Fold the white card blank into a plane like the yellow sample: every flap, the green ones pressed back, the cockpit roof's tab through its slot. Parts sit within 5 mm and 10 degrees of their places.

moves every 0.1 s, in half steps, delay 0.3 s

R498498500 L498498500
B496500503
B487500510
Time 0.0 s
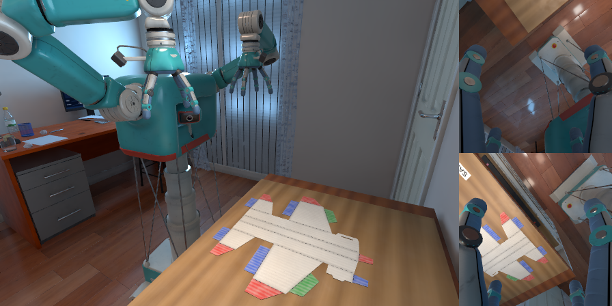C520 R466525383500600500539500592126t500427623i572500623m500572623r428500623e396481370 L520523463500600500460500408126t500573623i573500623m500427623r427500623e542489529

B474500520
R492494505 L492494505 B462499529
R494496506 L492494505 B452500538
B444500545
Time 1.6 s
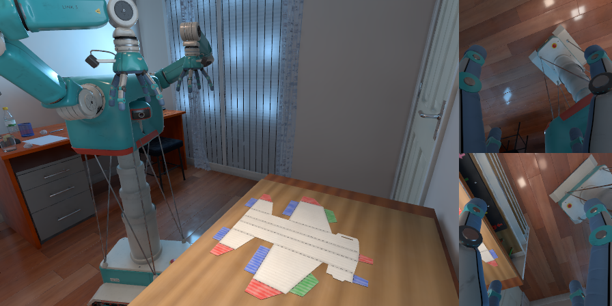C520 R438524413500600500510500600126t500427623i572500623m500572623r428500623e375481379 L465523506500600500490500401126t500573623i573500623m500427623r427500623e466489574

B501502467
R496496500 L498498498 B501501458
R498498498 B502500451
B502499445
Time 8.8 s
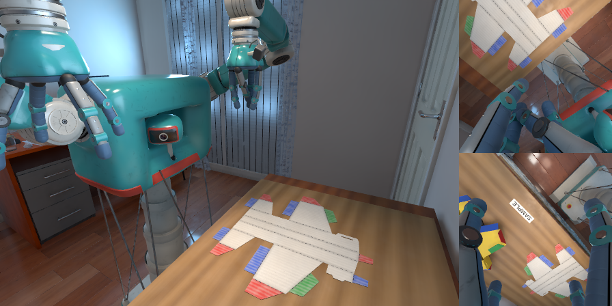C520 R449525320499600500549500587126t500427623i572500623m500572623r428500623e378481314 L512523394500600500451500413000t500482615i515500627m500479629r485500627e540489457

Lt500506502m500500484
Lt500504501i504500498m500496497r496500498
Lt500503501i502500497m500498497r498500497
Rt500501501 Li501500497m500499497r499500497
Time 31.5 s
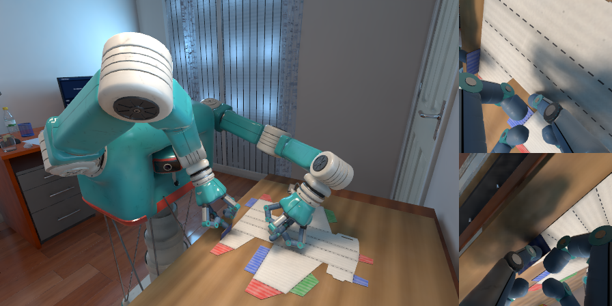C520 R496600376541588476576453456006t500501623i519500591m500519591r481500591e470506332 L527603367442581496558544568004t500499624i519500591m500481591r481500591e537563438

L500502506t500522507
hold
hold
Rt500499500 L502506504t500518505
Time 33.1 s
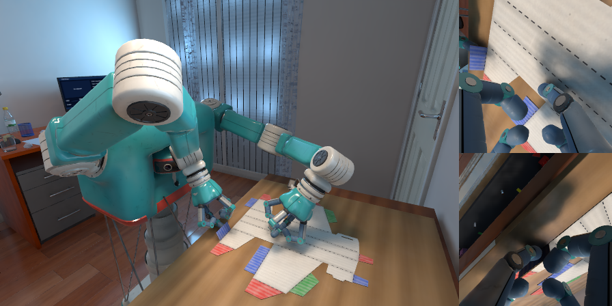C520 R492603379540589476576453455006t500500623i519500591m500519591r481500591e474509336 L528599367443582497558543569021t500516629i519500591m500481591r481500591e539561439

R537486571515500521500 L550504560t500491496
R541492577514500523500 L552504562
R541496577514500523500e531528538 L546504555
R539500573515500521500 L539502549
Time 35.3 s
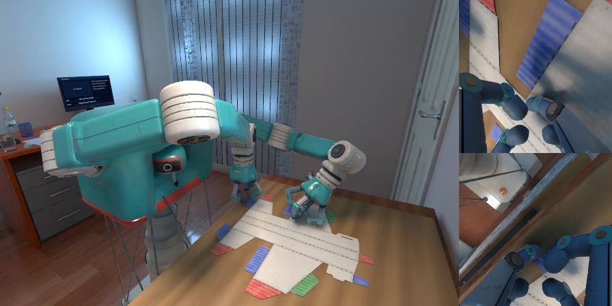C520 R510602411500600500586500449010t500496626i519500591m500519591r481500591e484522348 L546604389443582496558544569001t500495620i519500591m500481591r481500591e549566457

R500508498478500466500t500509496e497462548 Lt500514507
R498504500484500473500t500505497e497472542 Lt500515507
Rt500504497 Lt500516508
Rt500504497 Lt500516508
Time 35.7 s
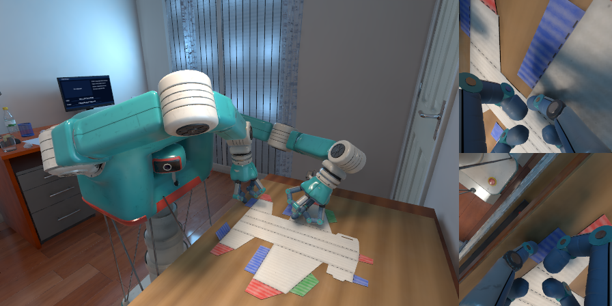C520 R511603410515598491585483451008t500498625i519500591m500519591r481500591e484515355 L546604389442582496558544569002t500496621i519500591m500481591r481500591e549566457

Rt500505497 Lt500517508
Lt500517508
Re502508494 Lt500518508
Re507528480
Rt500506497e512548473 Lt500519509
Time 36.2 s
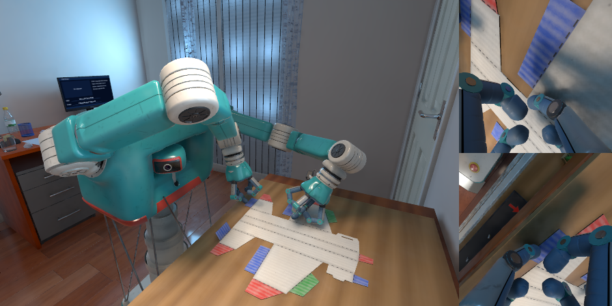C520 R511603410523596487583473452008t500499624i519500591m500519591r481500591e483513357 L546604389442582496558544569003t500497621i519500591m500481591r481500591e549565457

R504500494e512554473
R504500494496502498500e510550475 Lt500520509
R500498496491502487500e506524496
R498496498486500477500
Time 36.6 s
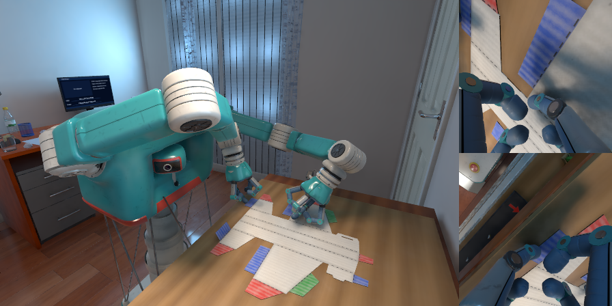C520 R511603411523596487583473452007t500499624i519500591m500519591r481500591e485521352 L546603389442582496558544569003t500497622i519500591m500481591r481500591e549565457

R500492498486500475500t500506496
R502486496488502477500
R504486494491502485500 Lt500521508
R509486493
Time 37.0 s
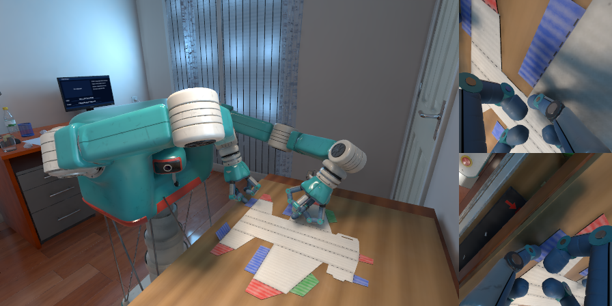C520 R510602411533592481580462454007t500500624i519500591m500519591r481500591e486523355 L546603389442582496558544568003t500497622i519500591m500481591r481500591e549566457

R511488493498500498500 Lt500522508
R509492493 Lt500522509
R496500502504500506500 Lt500522509
R481508511509500517500t500497502
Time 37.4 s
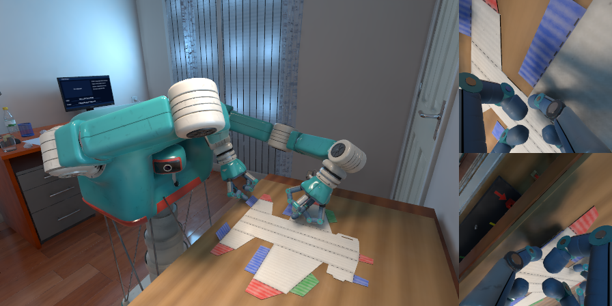C520 R511600410540589477576454455003t500503621i519500591m500519591r481500591e486521357 L546603389442582496558544568004t500498622i519500591m500481591r481500591e549566457

R481514513514500523500t500496503 Lt500523509
R487516507518500527500t500496503
R494510504513500519500
Lt500523509
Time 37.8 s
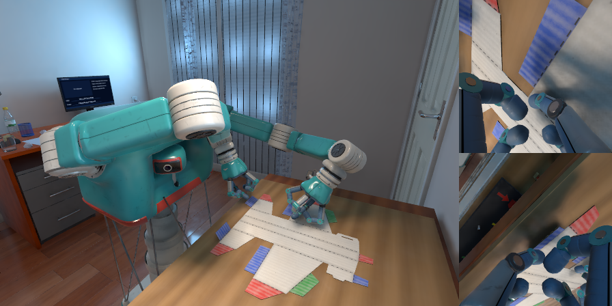C520 R509601411533592480580461454003t500504621i519500591m500519591r481500591e486523354 L546603389442582496558544568004t500499622i519500591m500481591r481500591e549566457

R500498502500500502500t500499500 Lt500524509
R500498500
hold
hold
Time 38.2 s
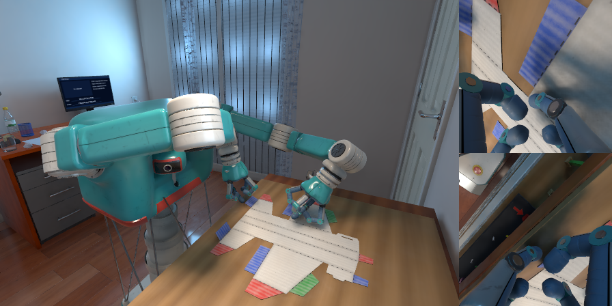C520 R508603412523596487583474451005t500501623i519500591m500519591r481500591e486526351 L546603389442582496558544568004t500499622i519500591m500481591r481500591e549566457

R510500495505500508500 Lt500524509
R521500489511500517500
R521494489503502508500
R512488495493502489500
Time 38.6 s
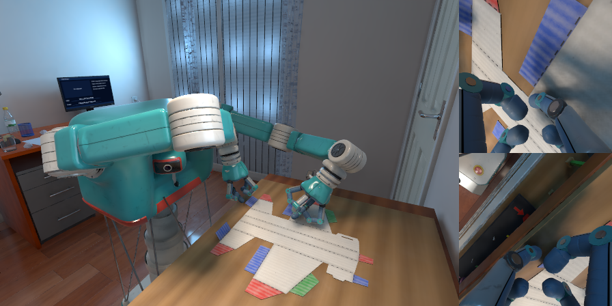C520 R508603412520597488584477451006t500500623i519500591m500519591r481500591e486527350 L546603389442582496558544568005t500499622i519500591m500481591r481500591e549566457

R508488499488500477500
R506488498486500473500
R506490498484500473500t500501500e500468534 Lt500524509
R504490498484500473500
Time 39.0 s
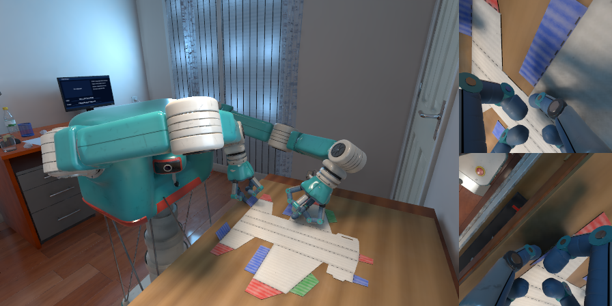C520 R512602410524596486582472451007t500499623i519500591m500519591r481500591e486526350 L546603389442582496558544568005t500499622i519500591m500481591r481500591e549566457

R508490497489500483500
R513494493494500494500t500502499 Lt500524509
R515498491t500503499
R513502493
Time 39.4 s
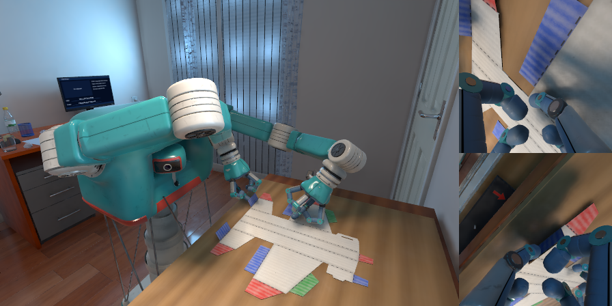C520 R513600409540589477576454455008t500499624i519500591m500519591r481500591e486521356 L546603389442582496558544568005t500499622i519500591m500481591r481500591e549565457

R508502495t500502499 L502510506
L502508506
L502504506
L502502506
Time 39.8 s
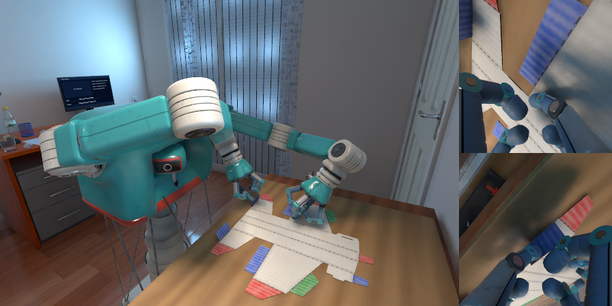C520 R516600408541588476576453455005t500501623i519500591m500519591r481500591e486521356 L546603389442582496558544568005t500499623i519500591m500481591r481500591e549565457

L502502506
Rt500500499 L500502504
L500502504
Lt500518506
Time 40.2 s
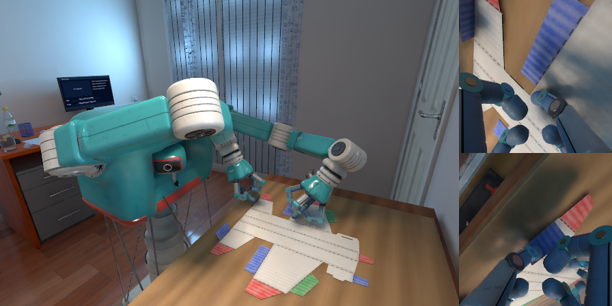C520 R516600408541588476576453455005t500501623i519500591m500519591r481500591e486521356 L546602389442582496558544568009t500503625i519500591m500481591r481500591e549565457

L502506506
hold
Lt500515505
R498498502 Lt500514505
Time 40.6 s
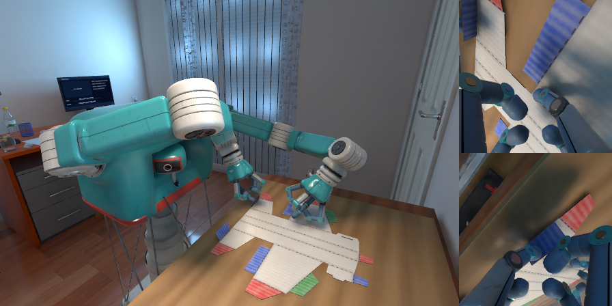C520 R516600407541588476576453455006t500500623i519500591m500519591r481500591e486521356 L546602389442582496558544569011t500505626i519500591m500481591r481500591e549565457

R492502505 L502498504t500513505
R483506511 L500490504t500512505
R479514513t500500501 L500484504t500511504
R479518513500498500500 L500482506500498498500t500507502
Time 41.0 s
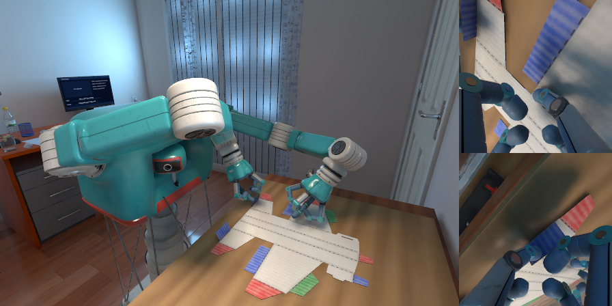C520 R515600408541588476576453455006t500500622i519500591m500519591r481500591e486521356 L546601389442582497558544569012t500507627i519500591m500481591r481500591e549564457

R485508509504486500500 L493484520503494488500t500502500
R492490503506472500500 L481492541506490474500t500490496
R496478498508464499500t500499500 L474498560506488468500t500487495e528498582
R498474498508462499500 L469498574504488468500t500488495
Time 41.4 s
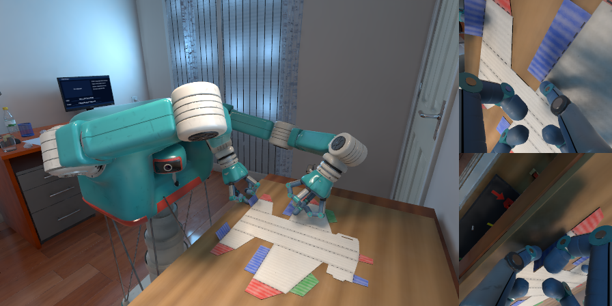C520 R512603410542588478578453458005t500501623i519500591m500519591r481500591e487523357 L546598391445584496558541570022t500516630i519500591m500481591r481500591e551564460

R498472496508462499500e479480450 L467500580506486468500t500492496
R500472496508462499500 L464500582506486468500
R504470494508464499500 L464502582506488468500
R509472491508464499500 L467502578506488468500
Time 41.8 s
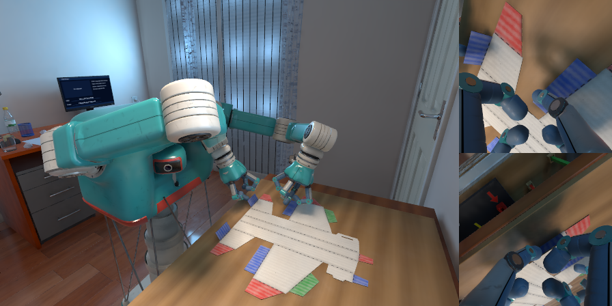C520 R511599410546589496586455478006t500500623i519500591m500519591r481500591e483520347 L541599405467594496559524578008t500502624i519500591m500481591r481500591e556563478

R515478483508462499500 L471504566506488468500
R521486479508462499500 L476506553506488470500
R526492476508464499500 L486504531505492480500
R528496476506464498500 L493500512
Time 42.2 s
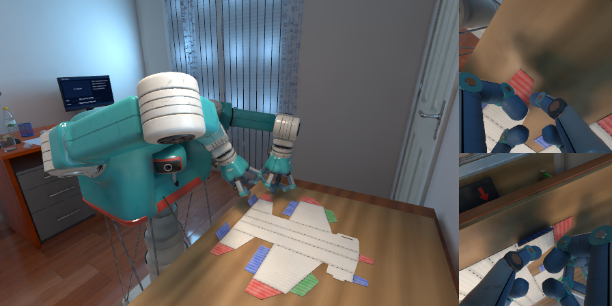C520 R513593408545588514589455499006t500500623i519500591m500519591r481500591e478518335 L534600421491600498554507584006t500500623i519500591m500481591r481500591e558560490

R528498476506462498500
R528498476508462499500
R528498476508462499500
R528498476508462499500
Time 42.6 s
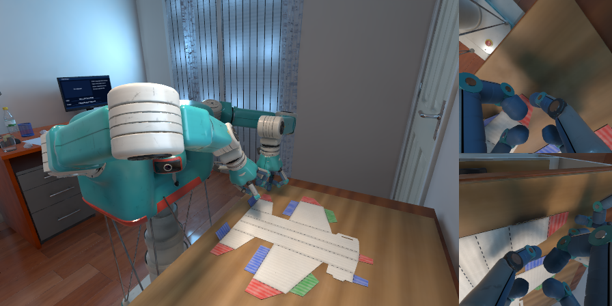C520 R519593404539587531586454521006t500500623i519500591m500519591r481500591e472521324 L533601425500600500551500586006t500500623i519500591m500481591r481500591e558559492

R526502478508462499500
R523508480506462498500
R517516485506462496500
R513522491508462497500
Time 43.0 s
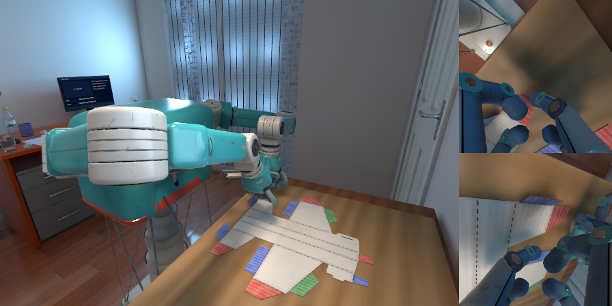C520 R525593399529584546577451541006t500500623i519500591m500519591r481500591e469528317 L533601425500600500552500586006t500500623i519500591m500481591r481500591e558559492

R506524494508462499500
R502522498506462498500e508550505
R502520500506462498500e513544513
R500518500506464498500
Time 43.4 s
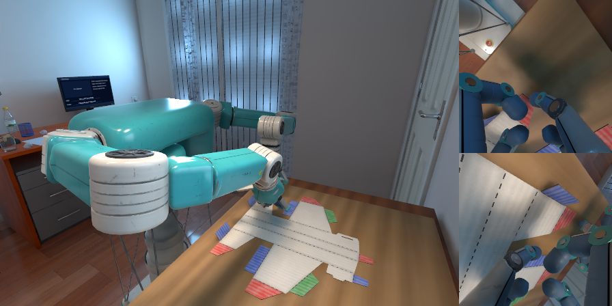C520 R528597397515580558563447557006t500500623i519500591m500519591r481500591e469542315 L533601425500600500552500586006t500500623i519500591m500481591r481500591e558559492

R500518500504476498500 L500504500
R498516500 L500510500
R498516502 L498510502
R498516500 L498508502
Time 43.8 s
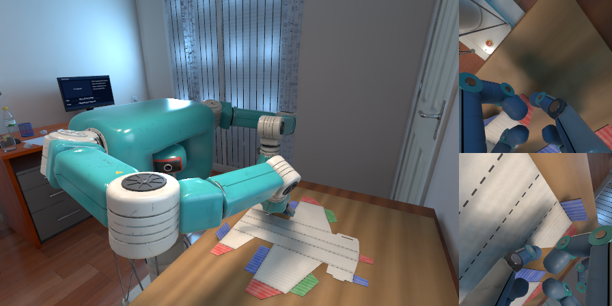C520 R528602397501578563547444568006t500500623i519500591m500519591r481500591e471551318 L533601425500600500552500586006t500500623i519500591m500481591r481500591e558560492

R500514500t500497502
L498504500
hold
Lt500501501
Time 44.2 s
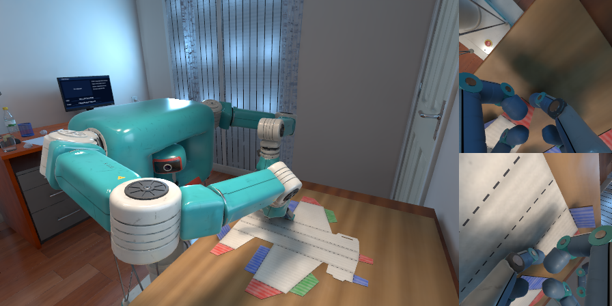C520 R528604397501577563546444568000t500506619i519500591m500519591r481500591e471552318 L533603425500600500552500586005t500499623i519500591m500481591r481500591e557561492

Rt500492505
Rt500491506 L496504498
Rt500490506 L492504493
Rt500489507 L487504485
Rt500488507 L483506479e501496478
Rt500487507 L487508485487502509500
Rt500487507 L494508496475502516500t500495498
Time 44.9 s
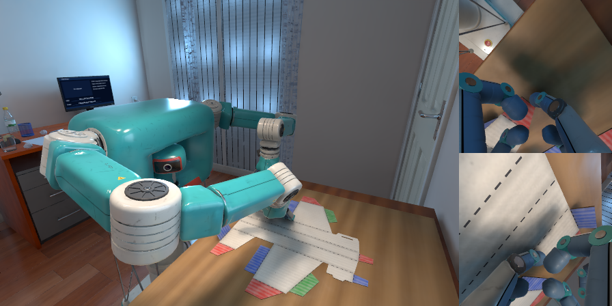C520 R528604397501577563546444568000t500506619i519500591m500519591r481500591e471552318 L532602425500600500551500586008t500502624i519500591m500481591r481500591e558561490

Rt500486507 L500506502468500522500
Rt500485508 L500506502468500522500t500495497
Rt500485508 L500504500477500514500t500495497
Rt500484508
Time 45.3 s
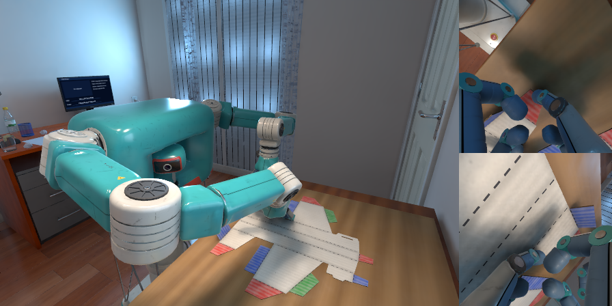C520 R528604397501577563546444568000t500506620i519500591m500519591r481500591e471552318 L531602423494599489552513585008t500502625i519500591m500481591r481500591e557562498

Lt500495497
Rt500484507
Rt500483508 L496502496498500502500t500494497
Rt500482508 L498500498489500507500
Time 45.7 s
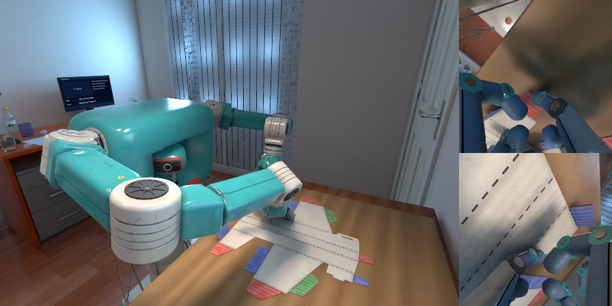C520 R528604397501577563546443568002t500505621i519500591m500519591r481500591e471552318 L531602423486596477550527582008t500502624i519500591m500481591r481500591e555564504

Rt500481508 L500496500479500515500t500494497
L498488500475500516500t500493496
Rt500479509 L496478496477500514500
Rt500479509 L495474492483500509500
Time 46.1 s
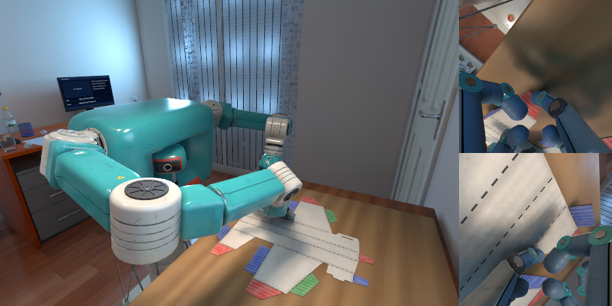C520 R528604397501577564546443568002t500504621i519500591m500519591r481500591e471552318 L531602424481594470548535580008t500502624i519500591m500481591r481500591e554565509

Rt500479509 L491476487t500492495
Rt500478509 L489482483
L491488487502500500500
Rt500477509 L505498508508500497500
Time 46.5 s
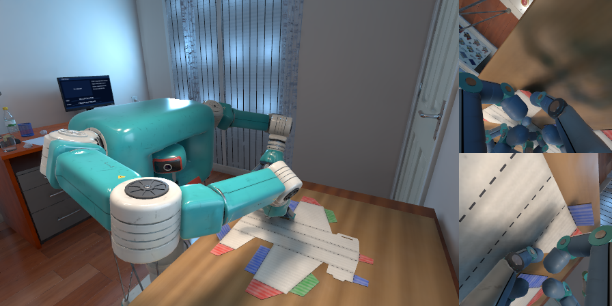C520 R528603397502577564546443568004t500503621i519500591m500519591r481500591e471552318 L531598423476588460546547576003t500498622i519500591m500481591r481500591e553566513

L516508527515500491500
Rt500477510 L516524525523500486500t500504503
L509536513529500482500t500505503
Rt500476509 L500526498529500482500t500505503
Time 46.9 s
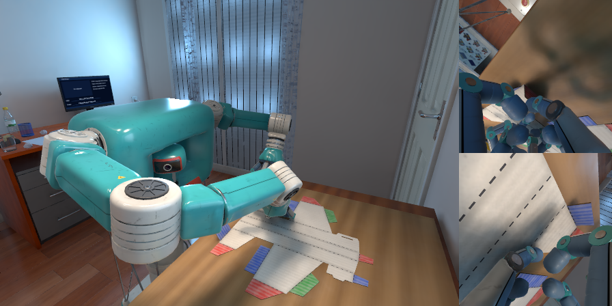C520 R529603397502577564546443568004t500502621i519500591m500519591r481500591e471552318 L531598424479591465547541578000t500494619i519500591m500481591r481500591e553564512

Rt500477508 L493508487523500484500
Rt500473509 L491492485508500495500
Rt500475509 L493484487491500507500
L495482492479500513500
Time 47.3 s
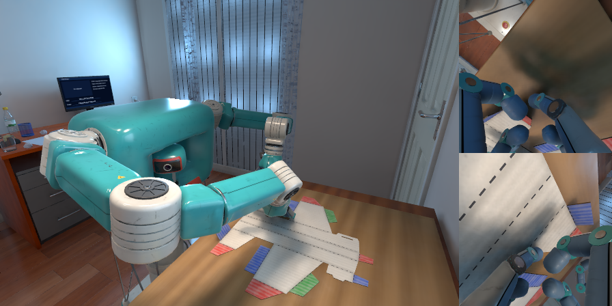C520 R529603397502577564546443568004t500502623i519500591m500519591r481500591e471552318 L532603425490598484551519584005t500499623i519500591m500481591r481500591e556562502

Rt500474509 L493484491473500516500
L489482485471500518500
L486478475473500516500
L480484467483500511500
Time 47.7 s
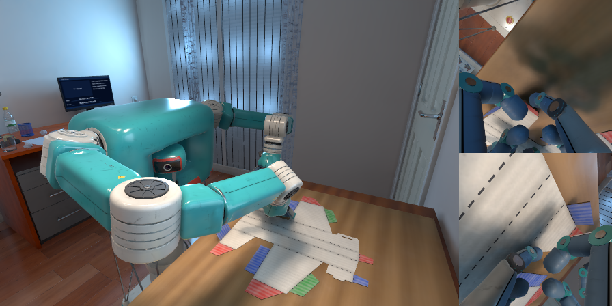C520 R529603397502577564546443568005t500501623i519500591m500519591r481500591e471552318 L530600422483595472549533581006t500500623i519500591m500481591r481500591e555564505

Rt500473509 L475494460
L477504462
L482512469
L486522475
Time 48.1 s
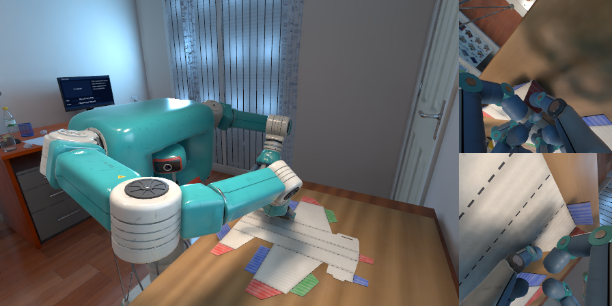C520 R529603397502577564546443568005t500501623i519500591m500519591r481500591e471552318 L526597415475588460546547576006t500500623i519500591m500481591r481500591e555568504

L487526481
L493518489
R496516498
R496514498t500474508
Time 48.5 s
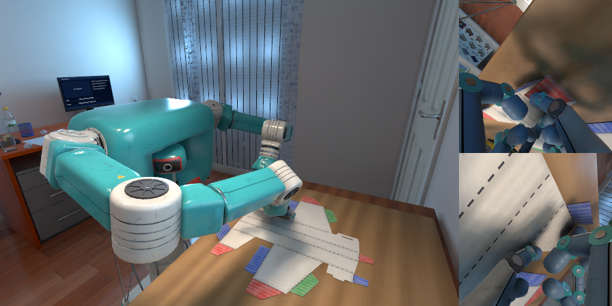C520 R529603397502577564546443568005t500501623i519500591m500519591r481500591e471552318 L523601409475589460546547576005t500499623i519500591m500481591r481500591e555571498

L500502500t500503502
R494514498t500475508
R494512496 Lt500504502
Lt500505503
R494510496
Lt500506503
